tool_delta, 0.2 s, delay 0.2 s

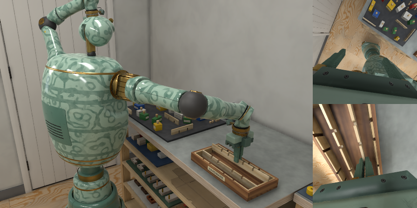R 333 623 1025, 0 100 -1, 86 0 51, 5. L -329 195 1563, 7 100 7, 77 0 -64, 110. Base. Camera 680, 0 34 94, 100 1 0

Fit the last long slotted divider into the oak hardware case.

R500500510500500500495 L500500500 B500500500
